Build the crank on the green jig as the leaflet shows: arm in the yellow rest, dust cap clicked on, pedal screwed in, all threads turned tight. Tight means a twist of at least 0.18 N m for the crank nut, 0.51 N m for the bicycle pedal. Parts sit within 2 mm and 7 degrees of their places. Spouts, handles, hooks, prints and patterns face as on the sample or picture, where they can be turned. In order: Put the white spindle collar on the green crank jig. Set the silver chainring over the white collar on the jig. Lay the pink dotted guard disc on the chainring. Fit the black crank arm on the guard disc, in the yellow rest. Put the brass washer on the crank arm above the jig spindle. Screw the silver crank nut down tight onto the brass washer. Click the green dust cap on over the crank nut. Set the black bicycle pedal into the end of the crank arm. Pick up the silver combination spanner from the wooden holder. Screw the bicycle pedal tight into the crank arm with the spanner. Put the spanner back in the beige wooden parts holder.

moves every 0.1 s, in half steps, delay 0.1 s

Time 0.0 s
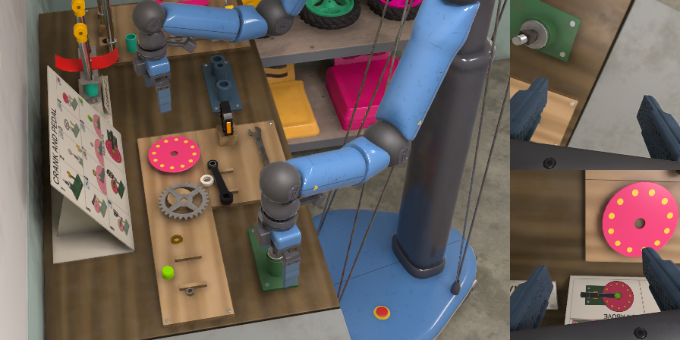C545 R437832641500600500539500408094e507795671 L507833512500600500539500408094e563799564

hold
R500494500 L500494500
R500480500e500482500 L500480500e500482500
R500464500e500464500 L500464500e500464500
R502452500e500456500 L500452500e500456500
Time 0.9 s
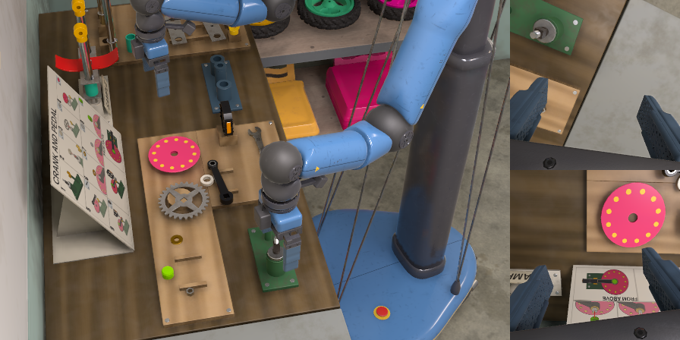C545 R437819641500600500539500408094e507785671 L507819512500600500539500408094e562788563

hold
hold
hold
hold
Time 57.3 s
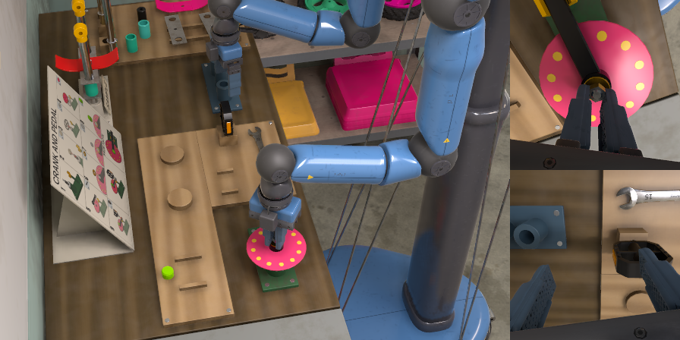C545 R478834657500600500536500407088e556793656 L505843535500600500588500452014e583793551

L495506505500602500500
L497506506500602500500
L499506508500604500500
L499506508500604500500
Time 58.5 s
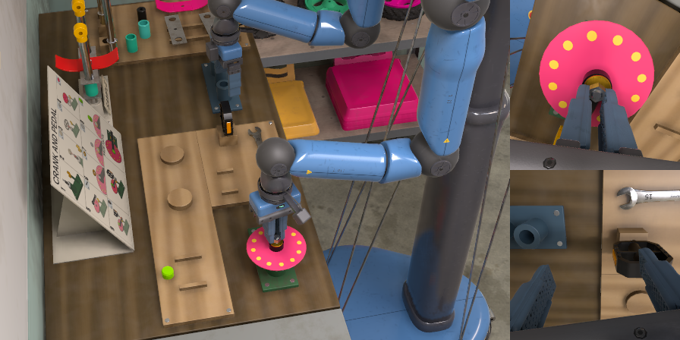C545 R478834657500600500536500407088e556793656 L505843539500600500406500467014e584793551

L508504499500604500500
L509504497500604500500
L509504495500602500500
L507504495500602500500
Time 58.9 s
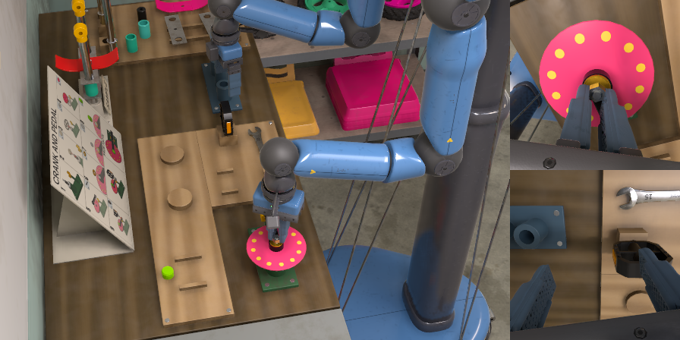C545 R478834656500600500536500407088e556793656 L507843539500600500409500542014e586793551

L507504493500598500500
L505504495500582500500
L503504494500558500500
L503504496500532500500
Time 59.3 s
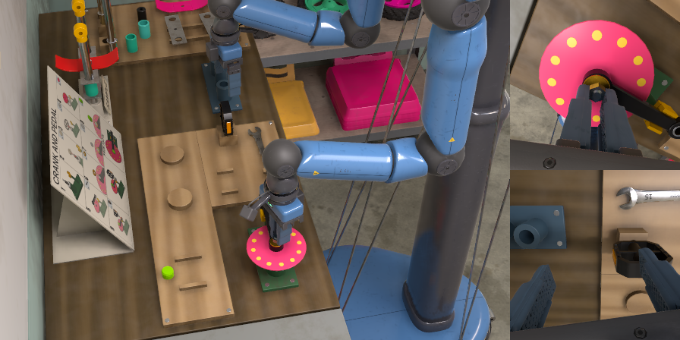C545 R478834656500600500536500407088e556793656 L508843538500600500453500588014e587793551

hold
hold
L500500500
hold
hold
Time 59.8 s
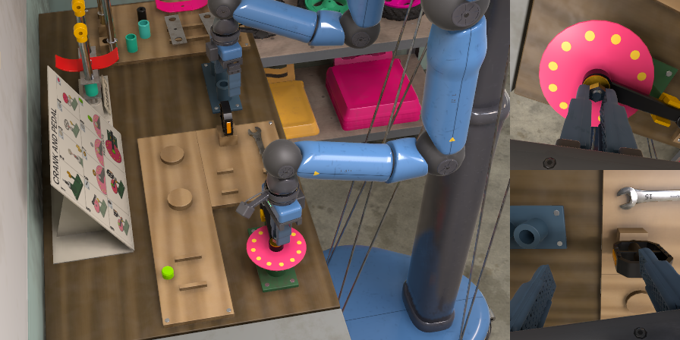C545 R478834656500600500536500407088e556793656 L508843538500600500461500592014e587793551

hold
L500500500500500500512
hold
hold
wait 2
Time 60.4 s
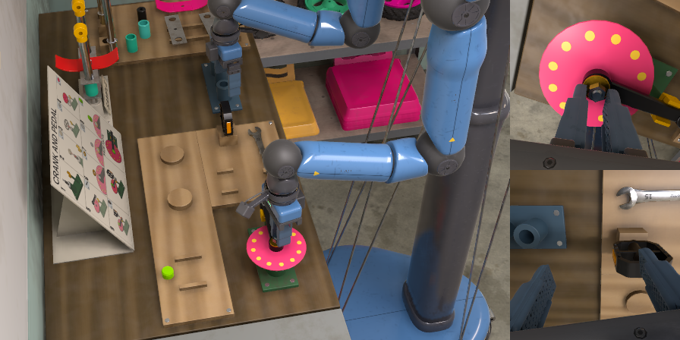C545 R478834656500600500536500407088e556793656 L508843538500600500461500592025e587793551

L494502497500488500500
L487502494500474500500
L487502494500454500500
L494500497500434500500
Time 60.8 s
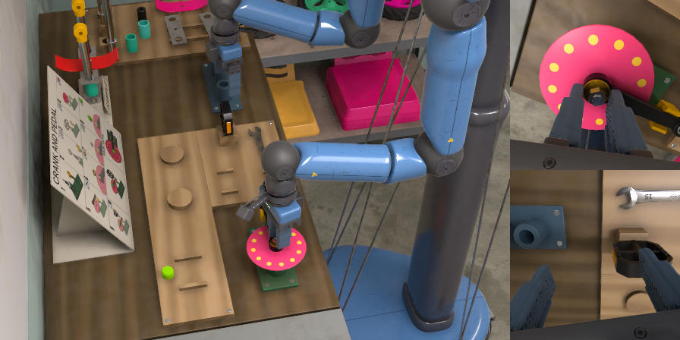C545 R478834656500600500536500407088e556793656 L507843537500600500453500588026e585793551

L500500500500418500500
L502500500500406500500
L502500500500400500500
L500500500500398500500
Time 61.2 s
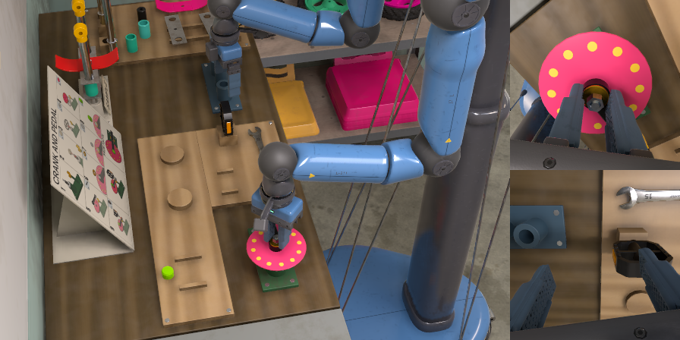C545 R478834656500600500536500407088e556793656 L506843537500600500411500546026e585793551

L500500500500398500500
L500500500500398500500
L500500500500398500500
L500498502500400500500
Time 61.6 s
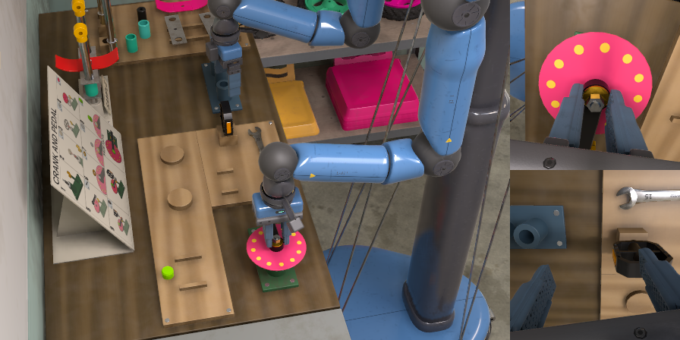C545 R478834656500600500536500407088e556793656 L506844537500600500404500471026e585793551

L500498502500400500500
L500500500500398500500
L500500498500398500500
L500500500500398500500
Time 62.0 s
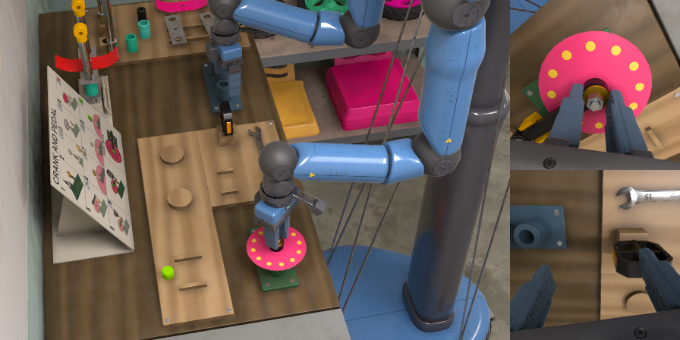C545 R478834656500600500536500407088e556793656 L506843537500600500451500413026e585793551

L500500500500400500500
L500500500500400500500
L502500500500398500500
L502500500500398500500
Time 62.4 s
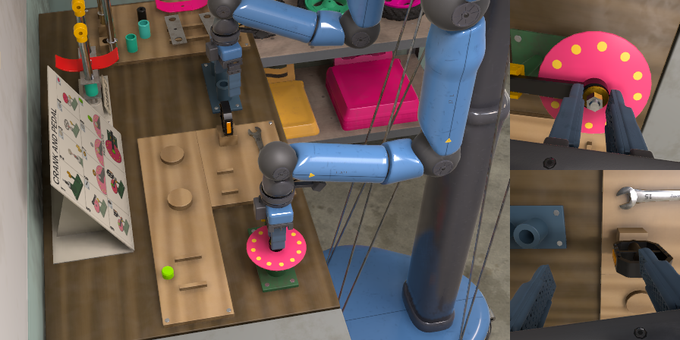C545 R478834656500600500536500407088e556793656 L506843537500600500525500403026e585793551

L500498500500398500500
L500498500500398500500
L500500500500398500500
L500500500500400500500
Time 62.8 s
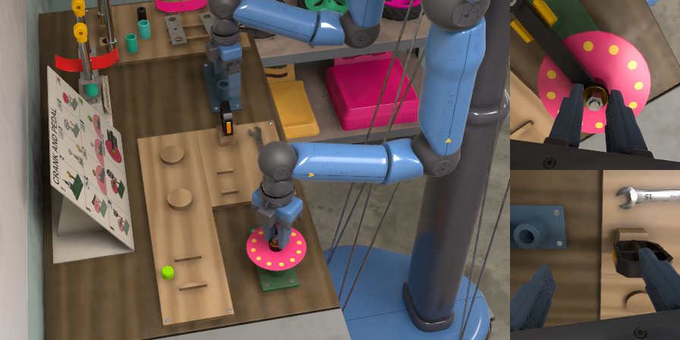C545 R478834656500600500536500407088e556793656 L506843537500600500586500449026e584793551

L500500500500400502500
L500500500500398502500
L500500500500398500500
L500500500500400500500
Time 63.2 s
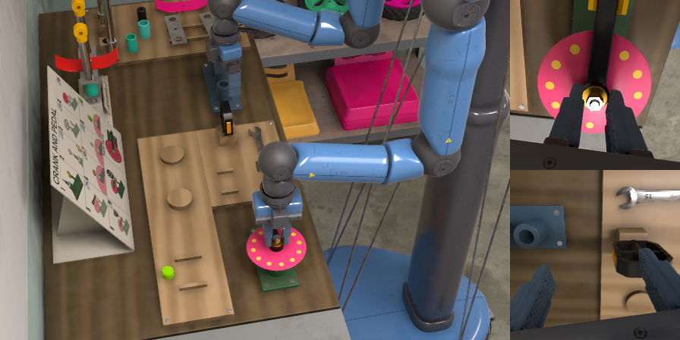C545 R478834656500600500536500407088e556793656 L506843537500600500597500523026e585793551

L500500500500416500500
L500500500500438500500
L500498500500464500500
L502498500500486500500
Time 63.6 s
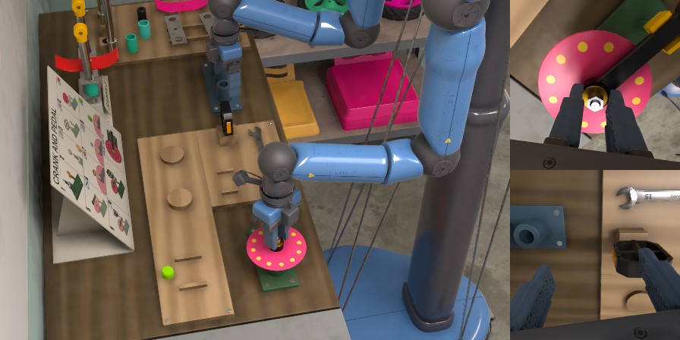C545 R478834656500600500536500407088e556793656 L506844537500600500565500576026e584793551

hold
L500500500500500500474
hold
hold
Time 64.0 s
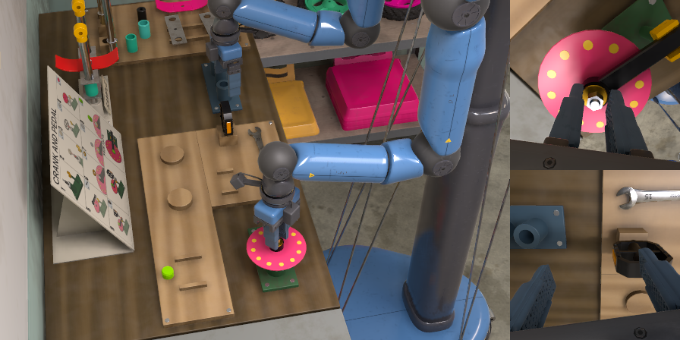C545 R478834656500600500536500407088e556793656 L506843537500600500560500580026e584793551

hold
hold
hold
L500500500500502500500
L500500500500520500500
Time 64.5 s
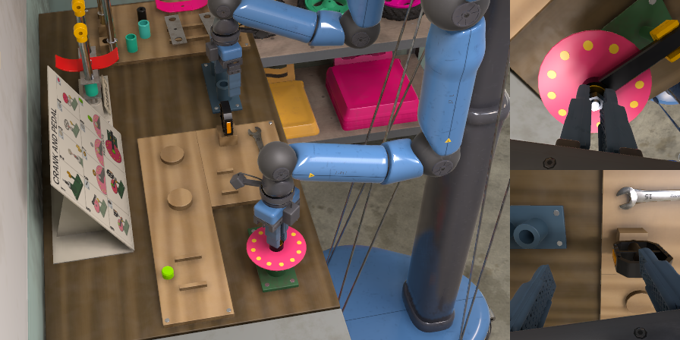C545 R478834656500600500536500407088e556793656 L506843537500600500561500580014e584793551

L500500500500542500500
L500500500500568500500
L500500500500592500500
L500500500500604500500
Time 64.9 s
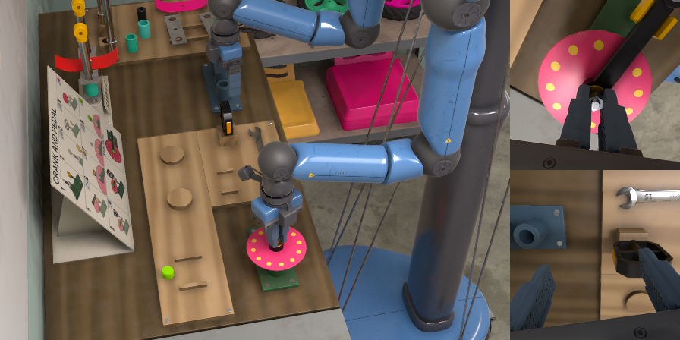C545 R478834656500600500536500407088e556793656 L506843537500600500587500550014e584793551

L500500500500606500500
L500500500500606500500
L502500500500606500500
L502500500500606500500
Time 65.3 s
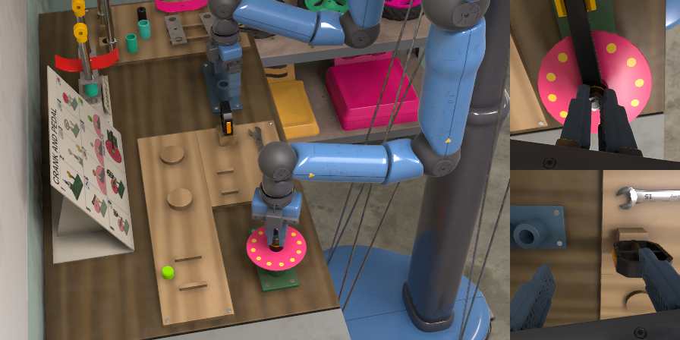C545 R478834656500600500536500407088e556793656 L506843537500600500596500472014e584793551

L502500500500606500500
L502500500500606500500
L502500500500608500500
L502500500500608500500
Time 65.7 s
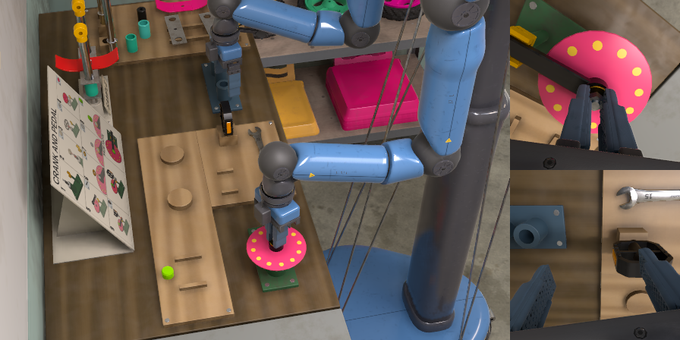C545 R478834656500600500536500407088e556793656 L506844537500600500546500411014e585793551

L502498500500606498500
L502498500500606498500
L502498500500606500500
L502498498500606500500
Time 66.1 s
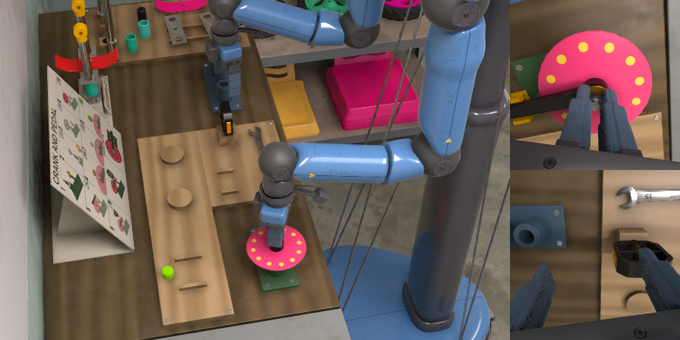C545 R478834656500600500536500407088e556793656 L506844537499600500468500405014e585793551

L502498498500606498500
L502498498500606500500
L502498498500606500500
L502498498500606500500
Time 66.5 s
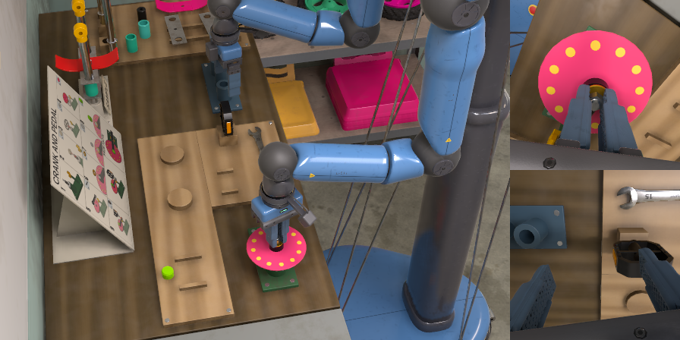C545 R478834657500600500536500407088e556793656 L506844537500600500409500458014e585793551

L502498498500606500500
L500498498500608500500
L500498498500608500500
L500498498500608500500
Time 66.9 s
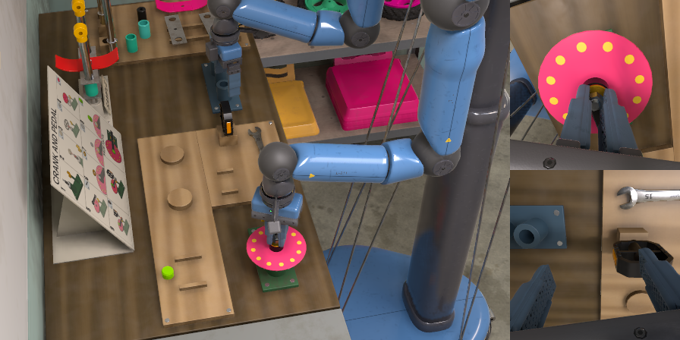C545 R478834657500600500536500407088e556793656 L506844537500600500407500536014e585793551

L500498498500606500500
L500498498500572500500
L500498498500530500500
hold
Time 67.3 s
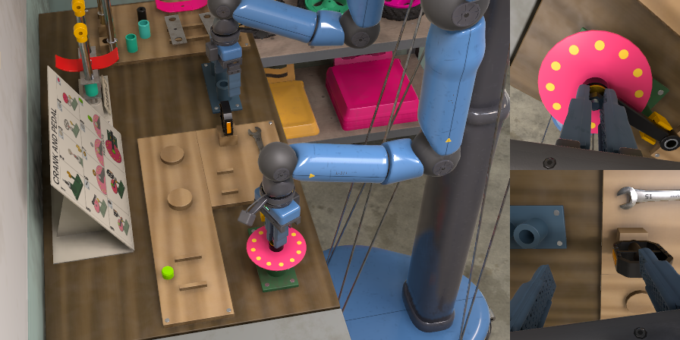C545 R478834656500600500536500407088e556793656 L506844537500600500444500583014e585793551

hold
L500498498500522500500
L500498498500542500500
L500498498500532500500
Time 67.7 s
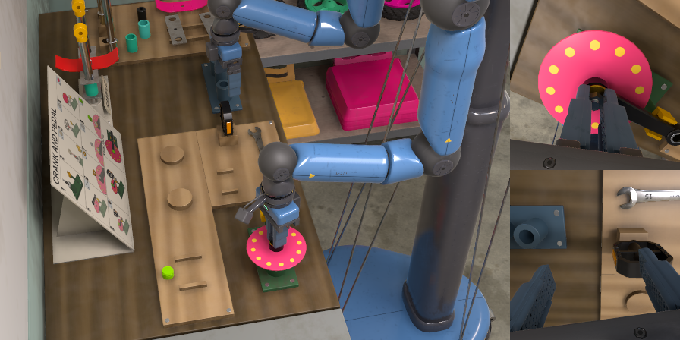C545 R478834657500600500536500407088e556793656 L506844537500600500455500589014e585793551

hold
hold
L500498498500500500511
hold
hold
